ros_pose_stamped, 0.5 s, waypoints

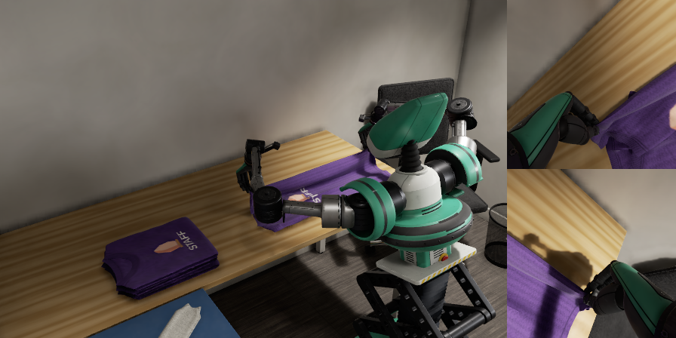R 614 -320 95, -27 1 -96, 96 -1 -27, 0, tips 16 37 125, 21 51 126, 4 47 125, -13 47 122, -28 48 109. L 628 280 94, -28 2 -96, -96 3 28, 0, tips 15 -38 125, 21 -51 126, 4 -50 126, -13 -47 122, -28 -49 110. Base. Camera -885 1182 1209, 74 -44 -50, -53 -85 -4
right_pose: {position: {x: 0.6142, y: -0.3196, z: 0.0946}, orientation: {x: -0.704, y: -0.697, z: 0.095, w: 0.100}}
right_gripper: {position: 0.0000}
right_thumb: {thumb_x: 0.0159, thumb_y: 0.0374, thumb_z: 0.1246}
right_index: {index_x: 0.0212, index_y: 0.0506, index_z: 0.1257}
right_middle: {middle_x: 0.0041, middle_y: 0.0471, middle_z: 0.1254}
right_ring: {ring_x: -0.0129, ring_y: 0.0466, ring_z: 0.1218}
right_little: {little_x: -0.0279, little_y: 0.0484, little_z: 0.1091}
left_pose: {position: {x: 0.6282, y: 0.2798, z: 0.0940}, orientation: {x: 0.690, y: -0.710, z: -0.104, w: 0.092}}
left_gripper: {position: 0.0000}
left_thumb: {thumb_x: 0.0146, thumb_y: -0.0377, thumb_z: 0.1251}
left_index: {index_x: 0.0210, index_y: -0.0510, index_z: 0.1259}
left_middle: {middle_x: 0.0042, middle_y: -0.0504, middle_z: 0.1257}
left_ring: {ring_x: -0.0127, ring_y: -0.0469, ring_z: 0.1219}
left_little: {little_x: -0.0276, little_y: -0.0491, little_z: 0.1095}
base: {forward: 0.0000, left: 0.0000, turn_left: 0.000}

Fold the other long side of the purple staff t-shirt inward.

right_pose: {position: {x: 0.6479, y: -0.3203, z: 0.0605}, orientation: {x: -0.703, y: -0.695, z: 0.105, w: 0.107}}
right_thumb: {thumb_x: 0.0203, thumb_y: 0.0755, thumb_z: 0.1041}
right_index: {index_x: 0.0191, index_y: 0.0288, index_z: 0.1147}
right_middle: {middle_x: 0.0051, middle_y: 0.0368, middle_z: 0.1195}
right_ring: {ring_x: -0.0128, ring_y: 0.0465, ring_z: 0.1218}
left_pose: {position: {x: 0.6611, y: 0.2796, z: 0.0600}, orientation: {x: 0.689, y: -0.708, z: -0.118, w: 0.099}}
left_gripper: {position: 0.0005}
left_thumb: {thumb_x: 0.0206, thumb_y: -0.0781, thumb_z: 0.1033}
left_index: {index_x: 0.0187, index_y: -0.0273, index_z: 0.1147}
left_middle: {middle_x: 0.0049, middle_y: -0.0393, middle_z: 0.1198}
left_ring: {ring_x: -0.0127, ring_y: -0.0468, ring_z: 0.1219}
left_little: {little_x: -0.0276, little_y: -0.0490, little_z: 0.1095}
